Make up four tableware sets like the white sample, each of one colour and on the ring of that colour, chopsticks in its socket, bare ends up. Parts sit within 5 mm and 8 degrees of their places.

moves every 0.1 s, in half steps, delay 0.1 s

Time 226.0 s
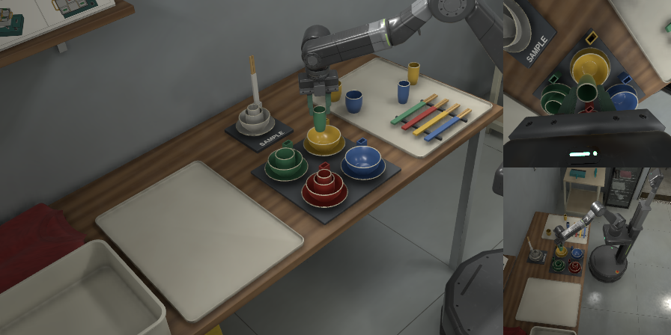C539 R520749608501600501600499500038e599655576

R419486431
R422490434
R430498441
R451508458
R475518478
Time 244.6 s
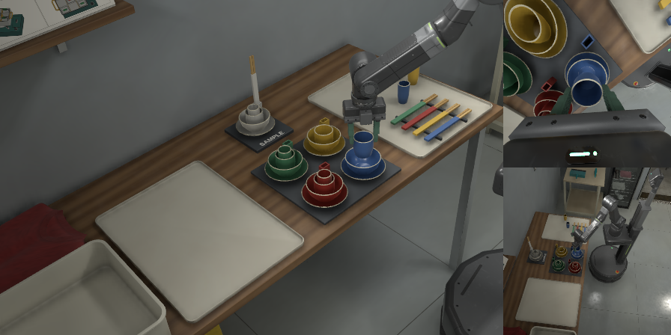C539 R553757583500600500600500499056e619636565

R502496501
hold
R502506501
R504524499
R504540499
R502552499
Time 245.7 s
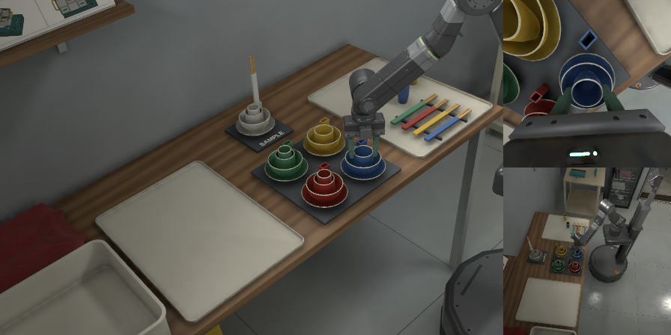C539 R553771583500600499600500499056e611642566

hold
R502498499500500500513
hold
hold
hold
hold
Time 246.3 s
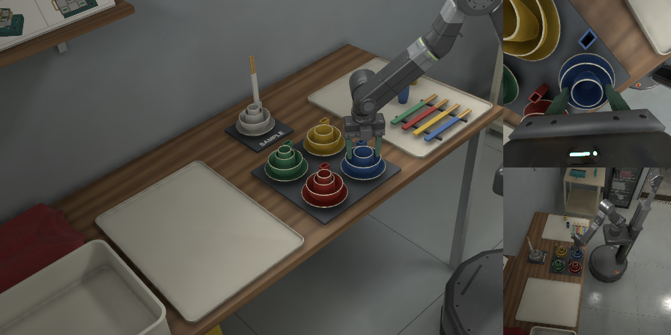C539 R553771583500600499600500499069e611642565

hold
R502490501
R502476501
R506464507
R514458519
R524464543500500500487
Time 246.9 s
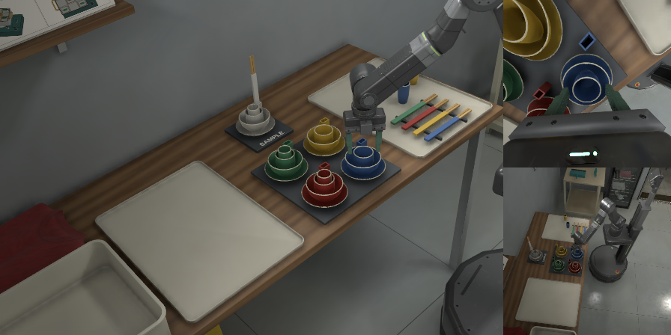C539 R554764585500600499600500499069e616639566

R538480568
R549492586
R552498591
R550498592
R550500592
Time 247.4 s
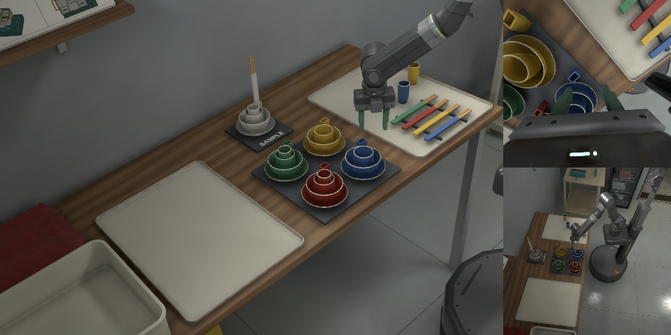C539 R566762607500600499600500499056e622636577

R551500594
R553500593
R552500591
R552500591
R550500592502500499500
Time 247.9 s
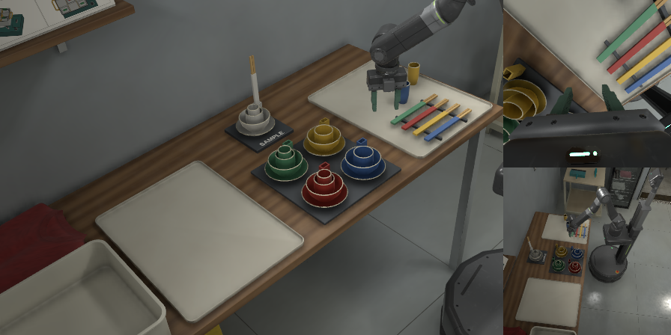C539 R580762632500600499600500500056e627636591

R550500592
R550500590
R550500592
R550498592
R552500591
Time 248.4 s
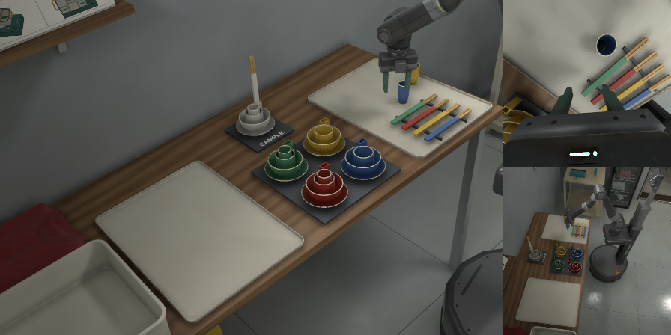C539 R593763658500600499600500500056e631639605

R550500590
R548500591
R550500590
R550500592
R549500588
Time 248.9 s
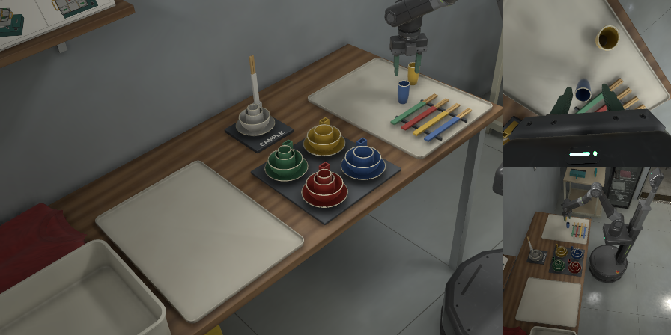C539 R606763683500600499600500500056e636644619

R546500583
R538498568
R528498548
R516498527
hold
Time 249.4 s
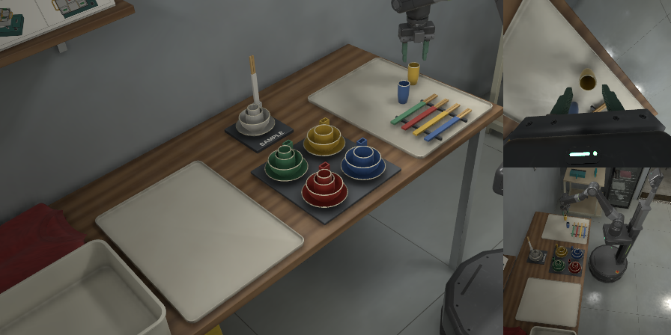C539 R615763699500600499600500500056e640650629

hold
hold
hold
hold
R498498494
hold
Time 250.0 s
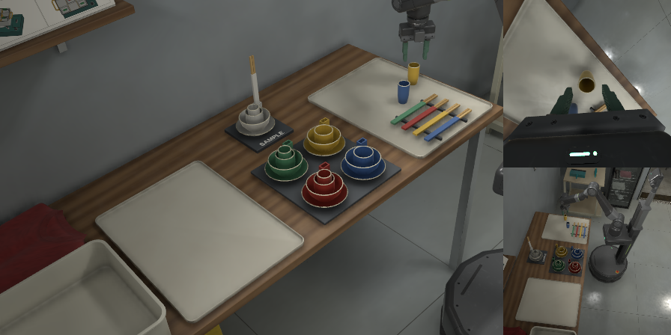C539 R615763699500600500600500500056e640650629

R499498496
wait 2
R499516498
R500532500502500501500
R502540499
R502534499
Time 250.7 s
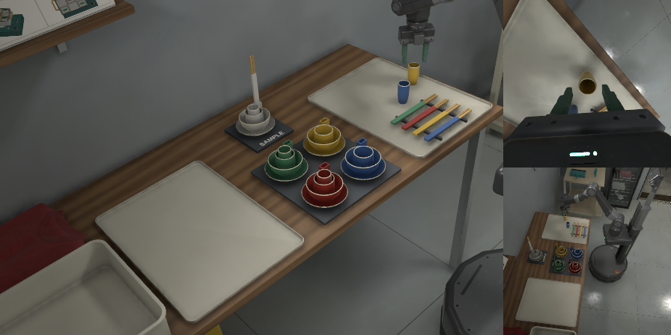C539 R615768699500600500600500500056e638652631

R501520498500500500500
hold
hold
R499498498500500500472
hold
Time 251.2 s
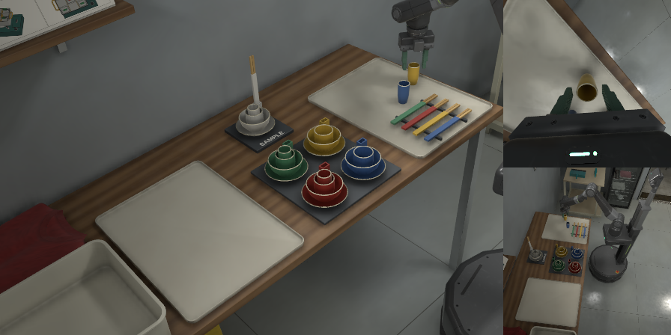C539 R615772699500600500600500500056e638653632

hold
hold
hold
hold
R501490498
R501474498
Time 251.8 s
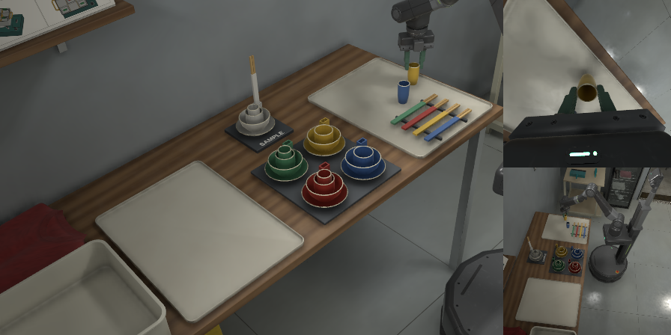C539 R615771699500600500600500500038e638653631

R496450493
R486426485
R468422467
R448434448
R433452431
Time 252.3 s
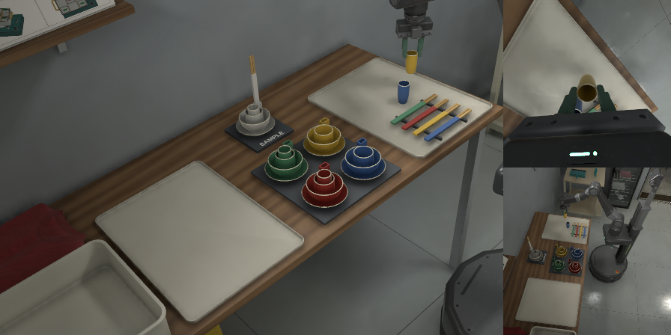C539 R608755693500600500600500500038e639645622

R427468425
R425480423
R422486422
R422490422
R422490422
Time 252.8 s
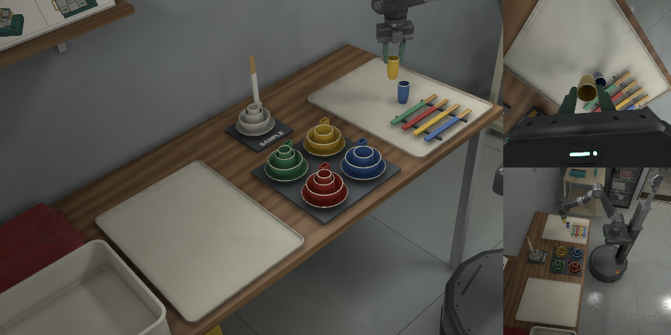C539 R588749673500600500600500499038e632640608

R424492421
R424494421
R425494423
R423492424
R423492424
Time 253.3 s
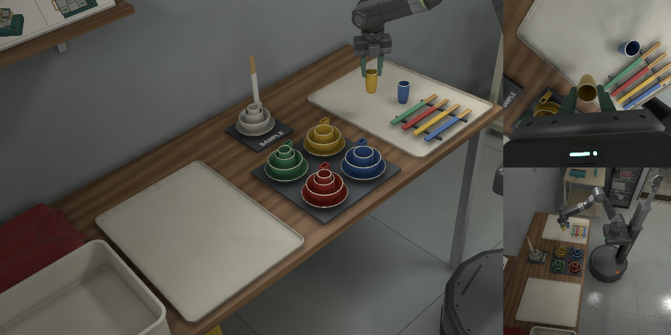C539 R566748652500600500600500500038e624640598

R424494421
R424494421
R425492423
R423492424
R425494423
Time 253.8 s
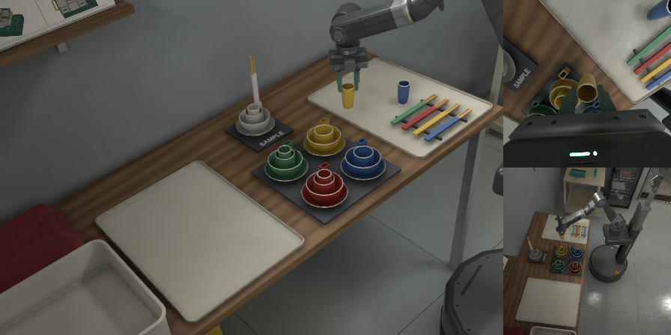C539 R545746631500600500600500500038e614643588

R426496427
R431500430
R445508443
R468518465
R486518487
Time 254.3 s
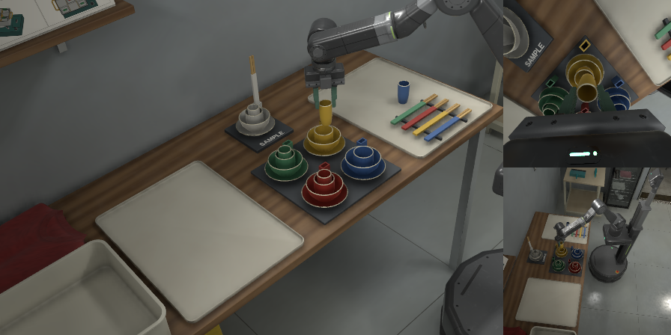C539 R528748615500600500600500499038e605650580

R499510496
hold
hold
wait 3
R505498503
R505498505
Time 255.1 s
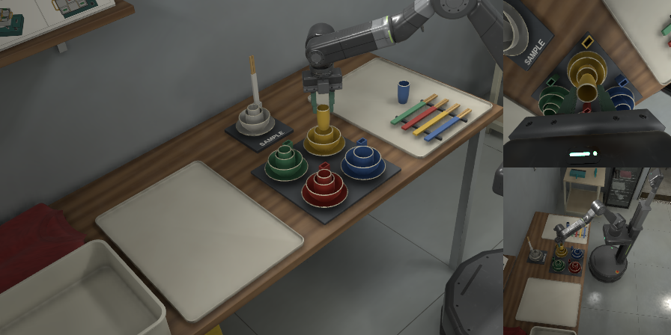C539 R528750614500600500600500500038e604650580

hold
hold
hold
R502508499
R502522499
R502544499
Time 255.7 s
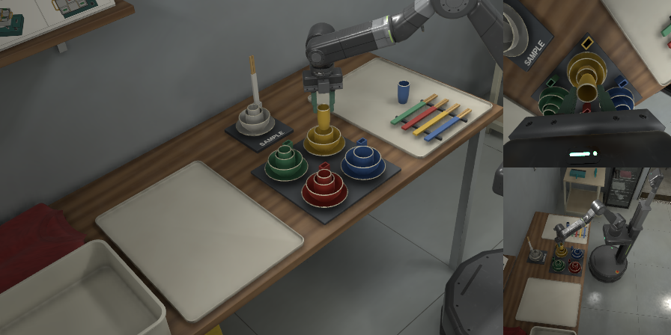C539 R528752615500600500600500500038e604651581

R502556499
R502554499
R502544499
R502530499
R502516499
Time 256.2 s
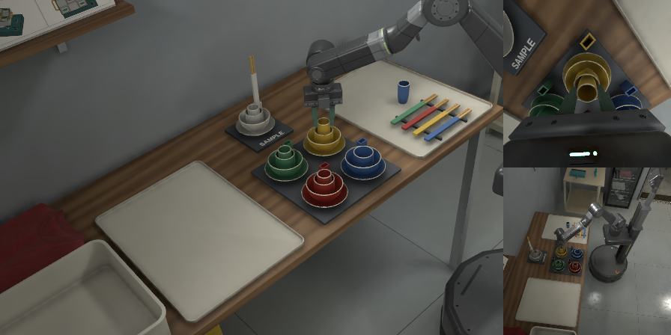C539 R528765614500600500600500500038e599656582

R504506499
hold
R502498501
hold
R502498501500500500513
hold
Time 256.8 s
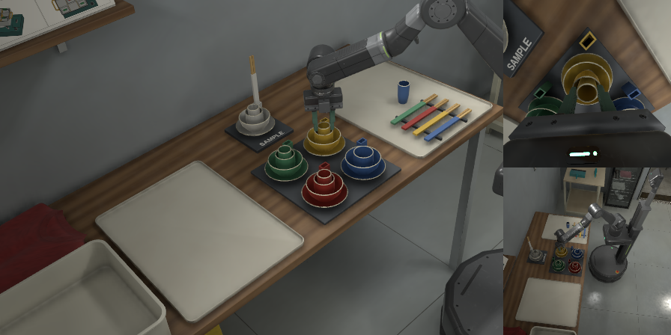C539 R528766615500600500600500500038e599657582

hold
R502498499
R502496499
R502482499
R505466503
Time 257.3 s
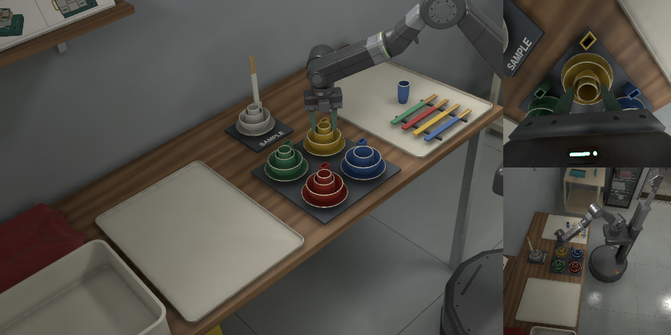C539 R528765614500600500600500500051e599656582

R518460512
R534466526500500500505
R558480544
R579494561
R589502567
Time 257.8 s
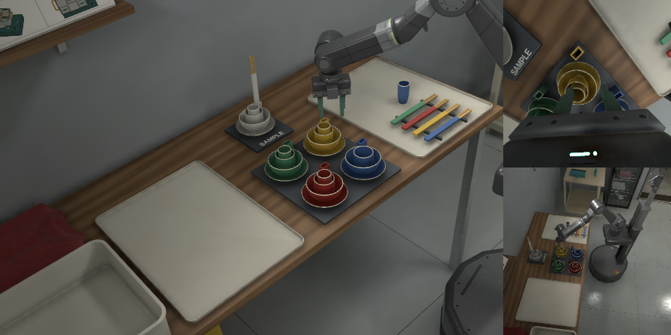C539 R542759625500600500600500500056e607649586

R589504569
R589504569
R589506569
R589504569
R589506569
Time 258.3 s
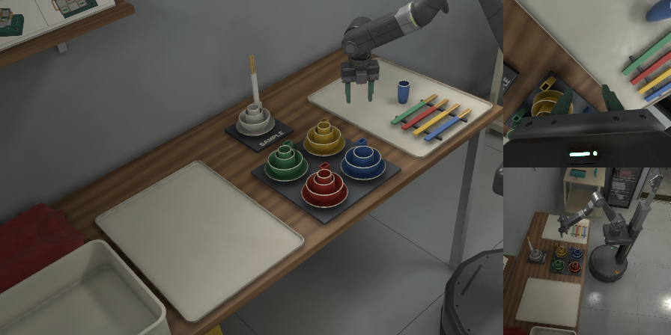C539 R563760642500600500600500500056e618643595

R588504569
R589506567
R589506567
R587504567
R585504566
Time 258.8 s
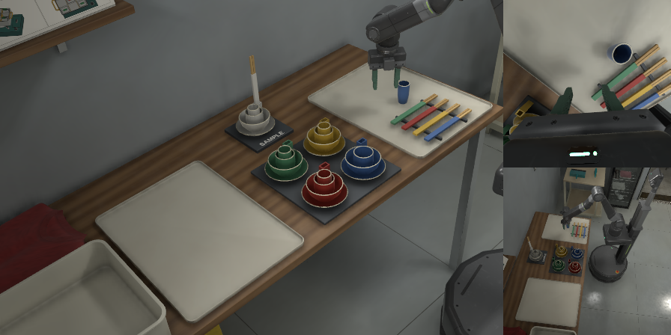C539 R587762661500600500600500500056e628641606

R579504561
R560504546
R539502529
R518500512
R507498502
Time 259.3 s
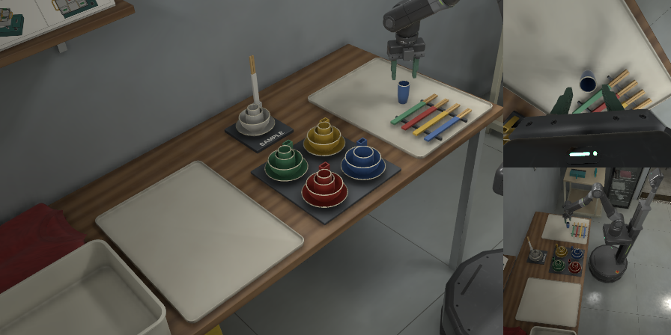C539 R601763672500600500600500500056e634641613

hold
hold
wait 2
R499500496
hold
R499498496
